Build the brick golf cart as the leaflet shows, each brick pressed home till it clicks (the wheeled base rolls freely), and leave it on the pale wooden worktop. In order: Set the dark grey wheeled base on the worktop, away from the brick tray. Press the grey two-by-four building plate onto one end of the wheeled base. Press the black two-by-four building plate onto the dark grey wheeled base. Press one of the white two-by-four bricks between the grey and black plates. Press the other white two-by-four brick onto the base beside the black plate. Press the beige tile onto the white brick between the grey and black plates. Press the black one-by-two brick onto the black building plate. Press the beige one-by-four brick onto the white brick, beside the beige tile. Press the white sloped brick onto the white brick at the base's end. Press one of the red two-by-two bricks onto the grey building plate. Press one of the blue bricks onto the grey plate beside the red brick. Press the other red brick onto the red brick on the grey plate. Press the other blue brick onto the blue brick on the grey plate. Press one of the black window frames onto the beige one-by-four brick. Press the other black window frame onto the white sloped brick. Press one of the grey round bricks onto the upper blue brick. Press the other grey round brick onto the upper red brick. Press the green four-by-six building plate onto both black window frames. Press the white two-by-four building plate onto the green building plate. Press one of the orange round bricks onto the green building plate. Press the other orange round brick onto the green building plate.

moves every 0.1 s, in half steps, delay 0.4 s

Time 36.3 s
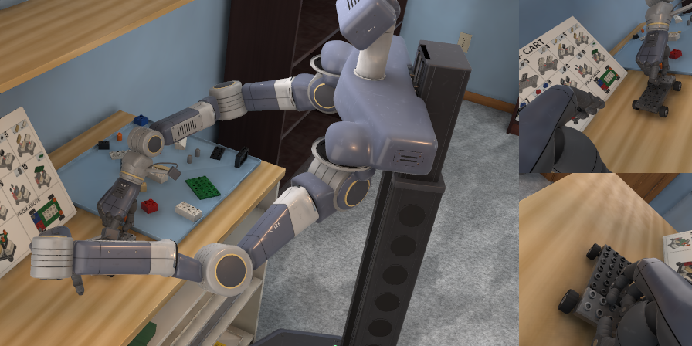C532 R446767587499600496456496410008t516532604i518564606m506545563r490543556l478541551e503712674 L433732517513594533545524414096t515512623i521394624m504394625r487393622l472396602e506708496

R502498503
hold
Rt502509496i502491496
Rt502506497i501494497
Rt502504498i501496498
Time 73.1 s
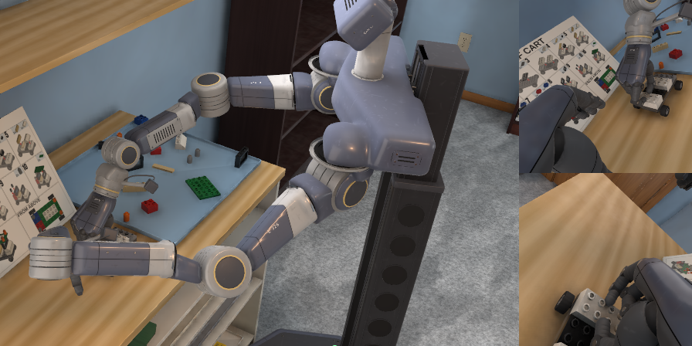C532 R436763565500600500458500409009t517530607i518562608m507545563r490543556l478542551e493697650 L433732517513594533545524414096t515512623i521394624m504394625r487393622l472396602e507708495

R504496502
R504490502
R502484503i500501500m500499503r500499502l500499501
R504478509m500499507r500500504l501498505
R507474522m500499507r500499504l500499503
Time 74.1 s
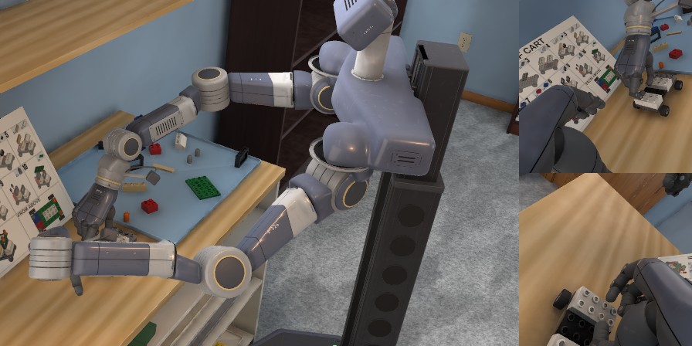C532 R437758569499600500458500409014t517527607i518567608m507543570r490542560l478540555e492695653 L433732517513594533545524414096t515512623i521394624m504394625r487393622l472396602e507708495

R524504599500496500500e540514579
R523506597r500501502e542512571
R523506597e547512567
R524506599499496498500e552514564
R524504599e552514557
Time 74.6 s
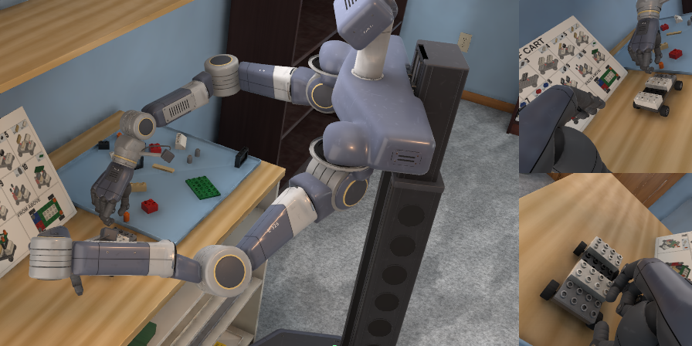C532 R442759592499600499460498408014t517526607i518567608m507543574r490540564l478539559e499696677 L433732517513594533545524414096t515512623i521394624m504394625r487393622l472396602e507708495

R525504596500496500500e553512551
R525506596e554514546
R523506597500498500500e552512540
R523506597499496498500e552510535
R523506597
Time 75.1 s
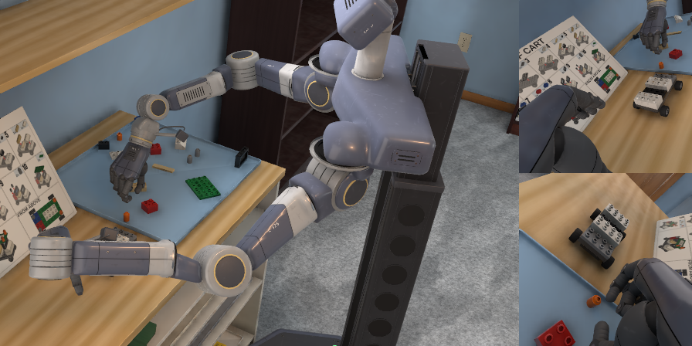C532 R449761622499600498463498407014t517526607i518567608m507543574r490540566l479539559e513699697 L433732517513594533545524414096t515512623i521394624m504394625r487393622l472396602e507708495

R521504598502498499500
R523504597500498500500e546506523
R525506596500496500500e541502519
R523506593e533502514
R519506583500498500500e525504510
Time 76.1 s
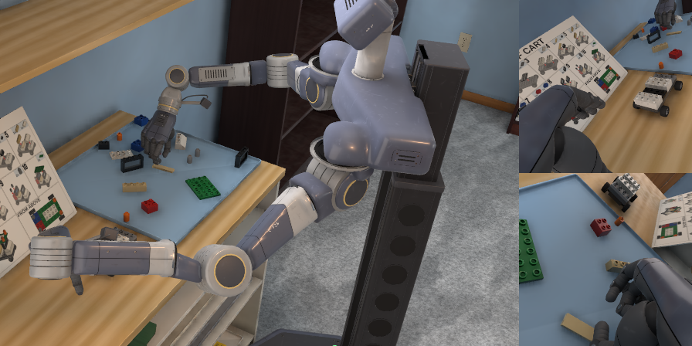C532 R461765674498600497468497405014t517526607i518567608m507543574r490540566l479539559e541704714 L433732517513594533545524414096t515512623i521394624m504394625r487393622l472396602e507708495

hold
R502500499
hold
R501500497
R501500497
hold
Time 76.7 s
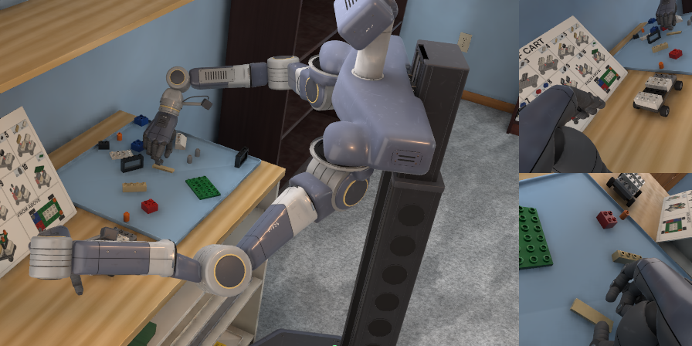C532 R461767677499600498469497405014t517526607i518567608m507543574r490540566l479539559e542705714 L433732517513594533545524414096t515512623i521394624m504394625r487393622l472396602e507708495

R502500499
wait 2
R504512499
R506526501
R504530502
R501526502
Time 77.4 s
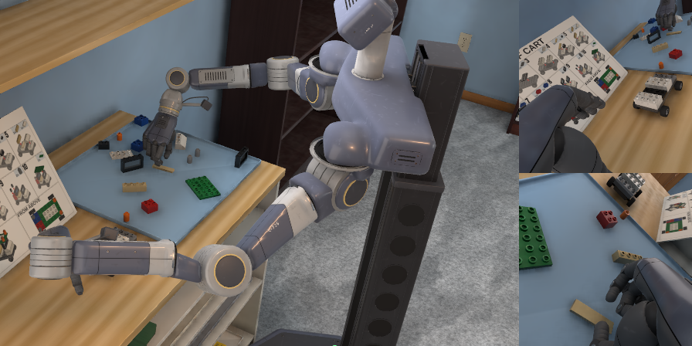C532 R461768676499600498469498405014t517526607i518567608m507543574r490540566l479539559e542706713 L433732517513594533545524414096t515512623i521394624m504394625r487393622l472396602e507708495

R502516499
hold
hold
Rt500505500i500495500
hold
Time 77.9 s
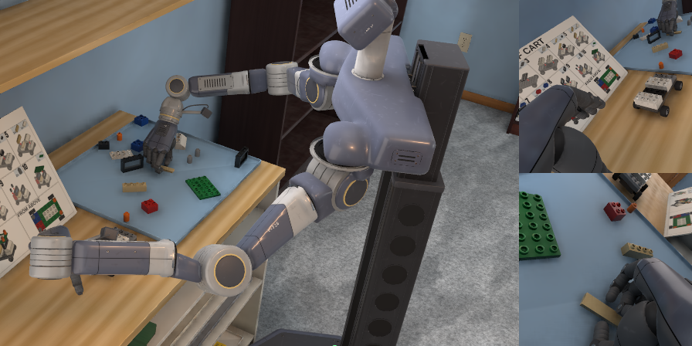C532 R462774676499600498469497405014t517526607i518567608m507543574r490540566l479539559e542709712 L433732517513594533545524414096t515512623i521394624m504394625r487393622l472396602e507708495

Ri500495500
Ri501495500
Rt501502500i501495500
Rt501502500i501495500
Rt501500500i500499500
R503500501499500498500t500502498i500498498m500500499r500500499
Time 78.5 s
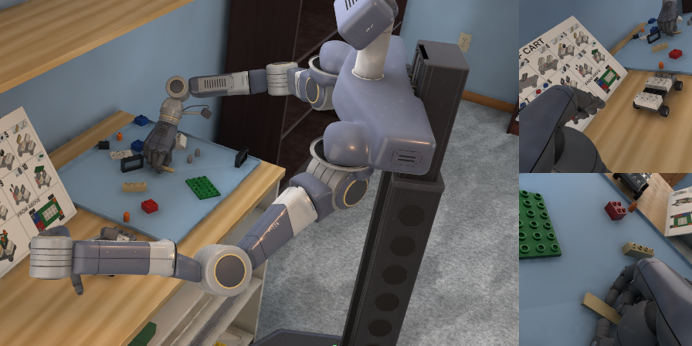C532 R462774676499600498469498405008t517530607i518562608m507543574r490540566l479539559e542710712 L433732517513594533545524414096t515512623i521394624m504394625r487393622l472396602e507708495

Rt500504497i500496497m500500497r500500497l500500498
Rt501505497i501495497
Rm500500497r500500497l501500497
Rt500504498i501494497m500500497r500500497
Rm500500497r500500497l501501498
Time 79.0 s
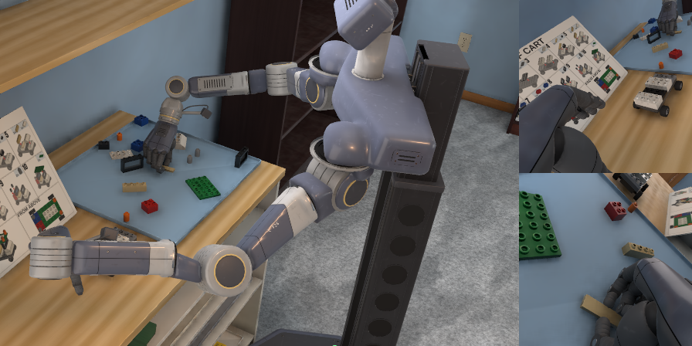C532 R462774676500600498469498405005t517531606i519559608m507544574r490540566l479539559e542710712 L433732517513594533545524414096t515512623i521394624m504394625r487393622l472396602e507708495

Rm500500497r500500497l500500498
hold
R500496500m500500497r500500497l500500498e498492501
R502492499
R502482496m500500497r500501498l500501498
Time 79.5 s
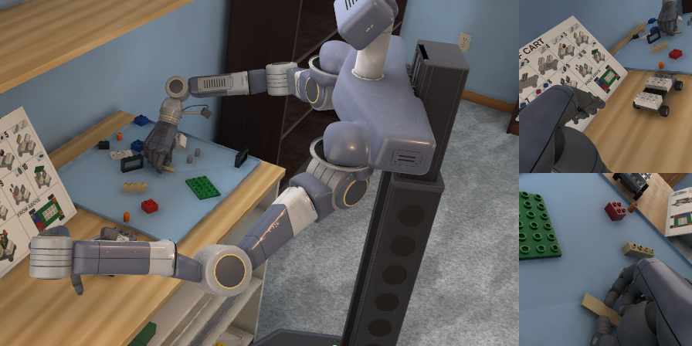C532 R462774676500600497469497405004t518533606i518559608m507544569r490540561l479540556e542710712 L433732517513594533545524414096t515512623i521394624m504394625r487393622l472396602e507708495

R502472492
R497470473500502500500
R490476442m500501499r499501499l500501499e481490496
R486482416500502500500e467488490
R484486406500504500500e460492486
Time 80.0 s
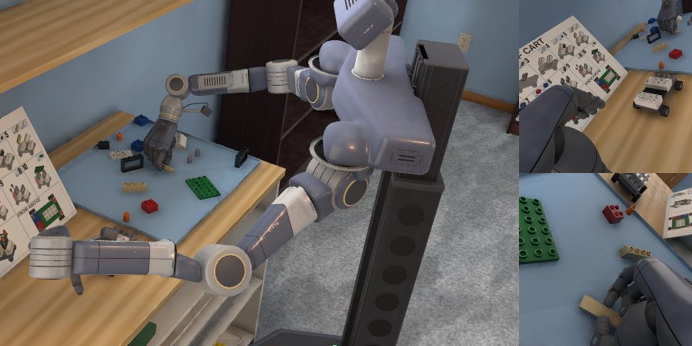C532 R462773676500600497469497405004t518533606i518559608m507544565r491540558l479540553e542708712 L433732517513594533545524414096t515512623i521394624m504394625r487393622l472396602e507708495

R482488404500504500500m500501499r500501499e456494481
R484488403500504500500e451494477
R484488403498504501500e449492474
R481488402498504501500e446490469
R482488404e442488462
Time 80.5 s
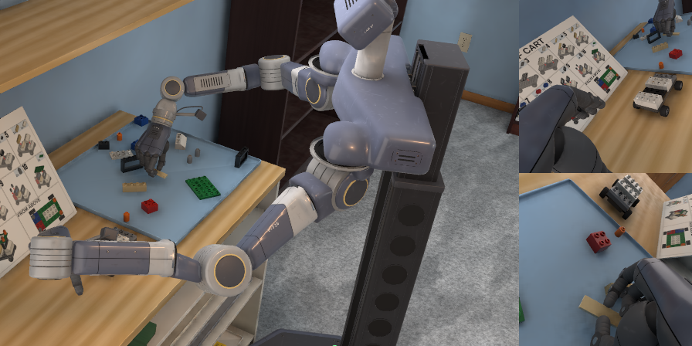C532 R459767659500600498467498406004t518533606i518559608m507545563r490542557l478542551e536705711 L433732517513594533545524414096t515512623i521394624m504394625r487393622l472396602e507708495

R484488403500502500500e440490456
R482488404500504500500e443488454
R482488404e444488448
R484488406498504501500e446488442
R484488406499504503500e448486439
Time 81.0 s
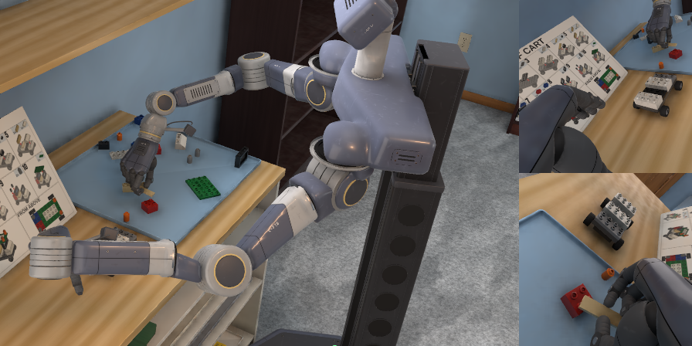C532 R453763629501600498464498407005t518533606i518559608m507545562r490542556l478542551e521702703 L433732517513594533545524414096t515512623i521394624m504394625r487393622l472396602e507708495

R484488406501504502500
R484488403500504500500
R484488406498504501500e460490424
R485488412e465486425
R488496431500502500500e476498434
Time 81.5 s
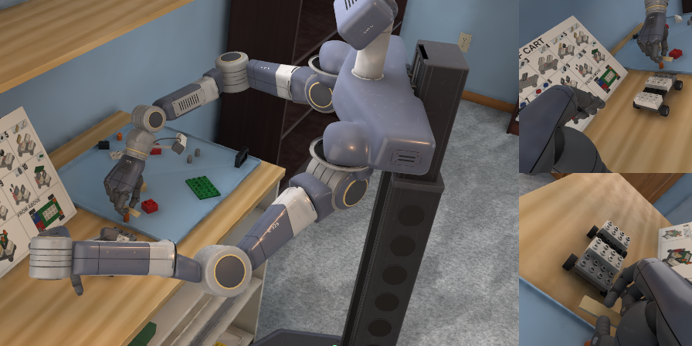C532 R447761602500600498460498408005t518533606i518559608m507545562r490542556l478542551e506698688 L433732517513594533545524414096t515512623i521394624m504394625r487393622l472396602e507708495

R493512459500502500500e489510457
R498516482
hold
hold
Rt498503498r500501500
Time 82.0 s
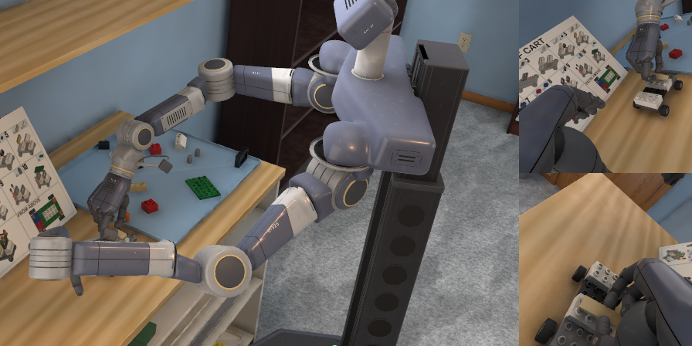C532 R443759578501600498458499409005t518533606i518559608m507545562r490542556l478542551e495695668 L433732517513594533545524414096t515512623i521394624m504394625r487393622l472396602e507708495

hold
hold
hold
hold
R502498503
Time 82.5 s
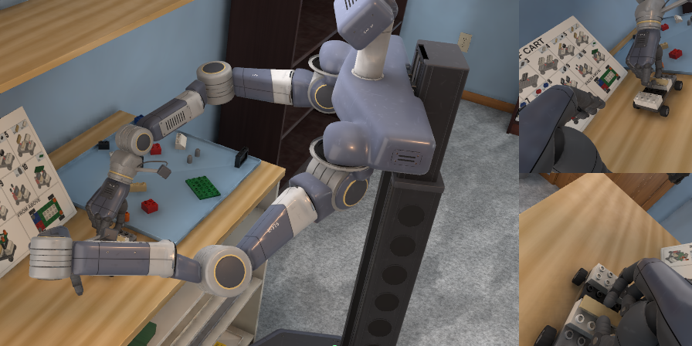C532 R442761577501600498457498410005t518533606i518559608m507545562r490542556l478542551e495696666 L433732517513594533545524414096t515512623i521394624m504394625r487393622l472396602e507708495

hold
R502498503
hold
hold
hold
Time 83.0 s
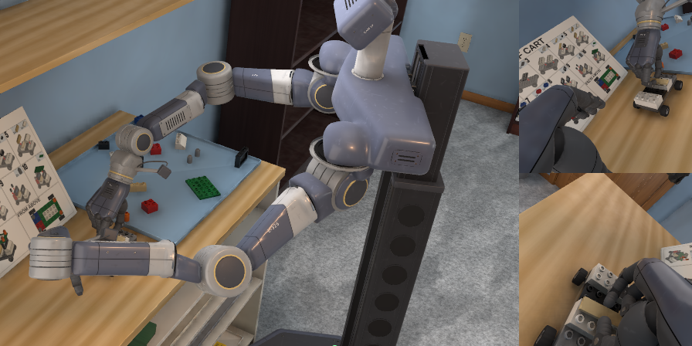C532 R442761577501600498457498410005t516533607i518559608m507545562r490543556l478542551e495696666 L433732517513594533545524414096t515512623i521394624m504394625r487393622l472396602e507708495

Re504522499
Re511548498
Re514560493
Re517560489
R503498501e516554485
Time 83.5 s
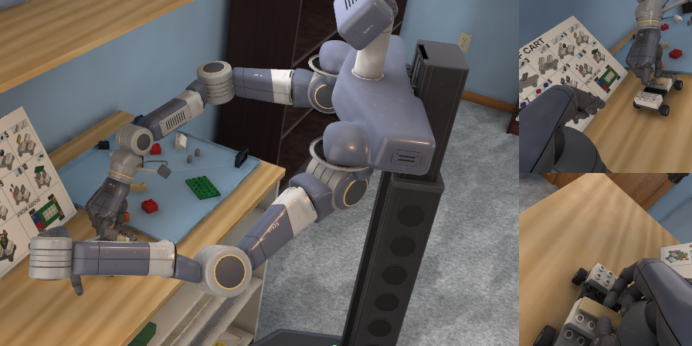C532 R442761577501600498458498409005t516533607i518559608m507545562r490543556l478542551e495696666 L433732517513594533545524414096t515512623i521394624m504394625r487393622l472396602e507708495

Re517552482
Re519550478
Re519548474
Rt501503497e519544471
Re521544467
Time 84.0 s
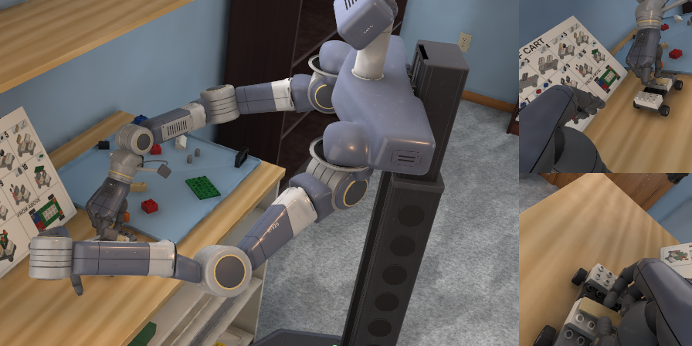C532 R442760577501600498457498410005t516533607i518559608m507545562r490543556l478542551e499711664 L433732517513594533545524414096t515512623i521394624m504394625r487393622l472396602e507708495

Re520540465
Re519534464
Re520530461
hold
hold
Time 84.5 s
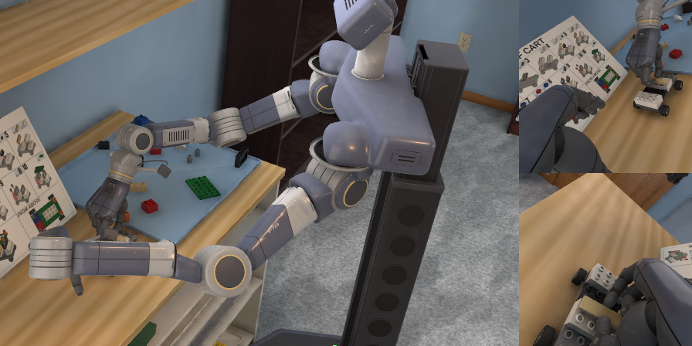C532 R442760577501600497457498410005t517533606i518559608m507545562r490543556l478542551e504724657 L433732517513594533545524414096t515512623i521394624m504394625r487393622l472396602e507708495

hold
R501494502
R501490502
hold
hold
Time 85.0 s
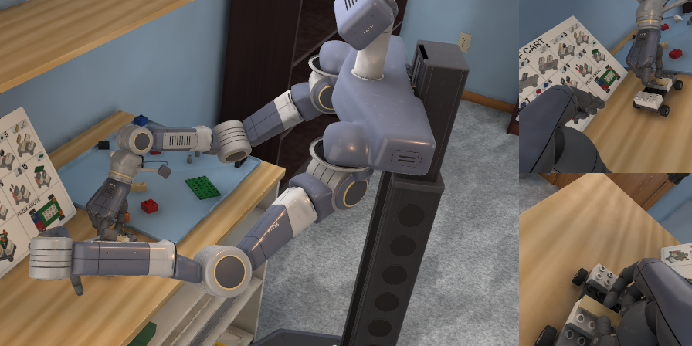C532 R442761577501600498458498409005t517533606i518559608m507545562r490543556l478542551e508730651 L433732517513594533545524414096t515512623i521394624m504394625r487393622l472396602e507708495

hold
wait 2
R502502503505502490500
R502504503508504480500
R501506502507504486500
R503508501
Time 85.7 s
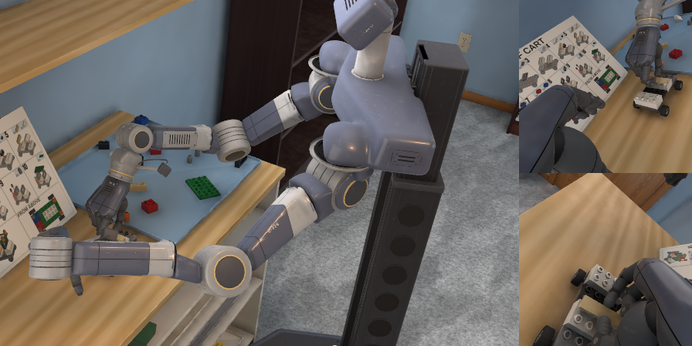C532 R442759577501600498458498409005t517533606i518559608m507545562r490543556l478542551e508730651 L433732517513594533545524414096t515512623i521394624m504394625r487393622l472396602e507708495

R501504502500500500500
hold
hold
hold
hold
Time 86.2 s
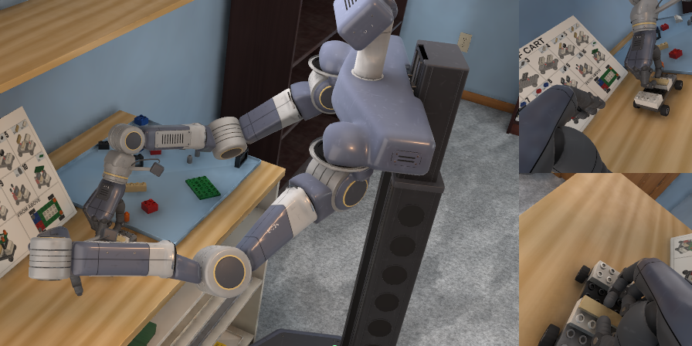C532 R443761578511599502456507411005t517533606i518559608m507545562r490543556l478542551e505726648 L433732517513594533545524414096t515512623i521394624m504394625r487393622l472396602e507708495

R504500502
Rt499502499i501495498
Rt500501499i500499499
Rt500499500i500501500
Rt500497500i500503500
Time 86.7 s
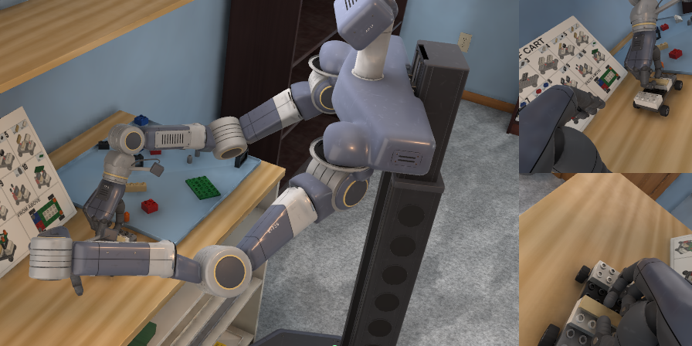C532 R442761578510599502456507411005t517533606i518559608m507545562r490543556l478542551e505726648 L433732517513594533545524414096t515512623i521394624m504394625r487393622l472396602e507708495

Rt500496500i499503500
R501498502t500498500i499504500m500499502r500499501l500499501
Rm500499505r500500503l500499504
R501494502i500501500m500499506r500499504l500499503
R501488502m500500506l501499505
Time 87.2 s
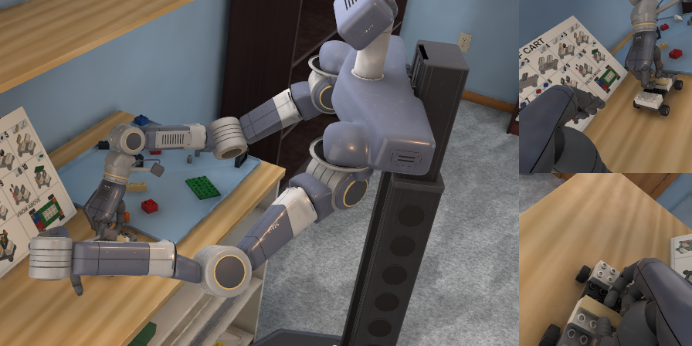C532 R443762578511599502456507411007t517531606i518561608m507545562r490543556l478542551e505727648 L433732517513594533545524414096t515512623i521394624m504394625r487393622l472396602e507708495

R503484501m500500506r500497504l501499504
R503484501m500499505r500498504l501499504
R502490503r500498503l500500502
Rr500500502l500500502
Rr500500502l500500501
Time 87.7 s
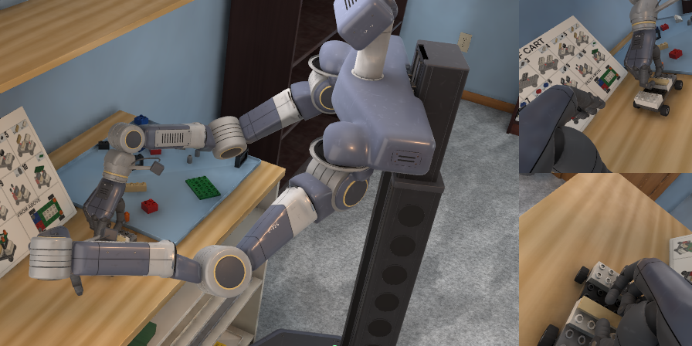C532 R442760578510599502456507411009t517530606i518564608m507544570r490542560l479540556e505726648 L433732517513594533545524414096t515512623i521394624m504394625r487393622l472396602e507708495

R503498501
hold
Rr500501501
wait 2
R502498503498500504500t500505500i500495500
R502498503497498507500
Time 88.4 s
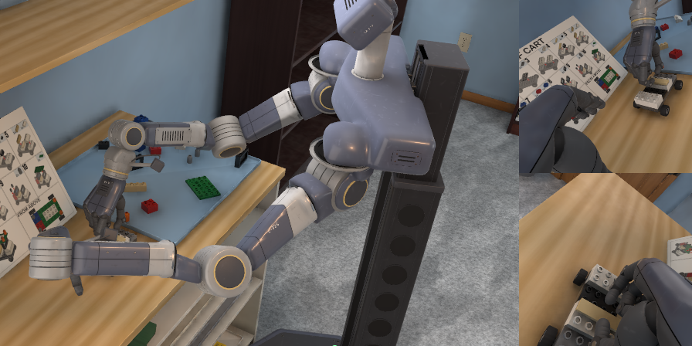C532 R443758578511599502456507411009t517530606i518564608m507543574r490540566l479539560e505726648 L433732517513594533545524414096t515512623i521394624m504394625r487393622l472396602e507708495

R503500505495498510500i500495500
R503500505494498513500i500496500
R502500503496498512500t500501500
R502500503497498509500t500502500i500498500
R504506502t500503500
R503514501t501503498i501495498r500500499l500500499
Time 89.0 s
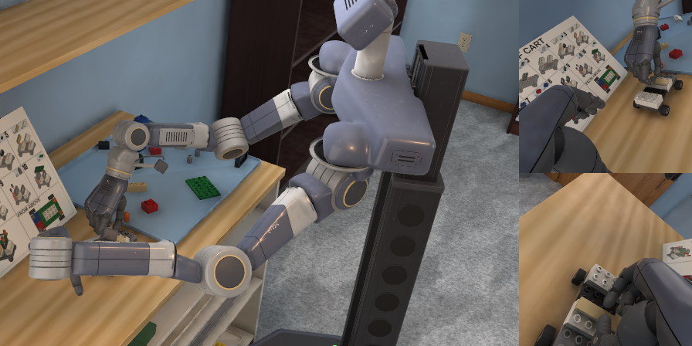C532 R442758578506600500456502410002t517534606i518559608m507543574r490540566l479539560e506728650 L433732517513594533545524414096t515512623i521394624m504394625r487393622l472396602e507708495

R501518502t500501500i500499500l501500500
R501520502t501503498i501496498l500500499
R504526502t500500501i500503501l500500501
R504532502t500498501i500502501
R504528502502500499500t500500501i500500501m500500499l500500499
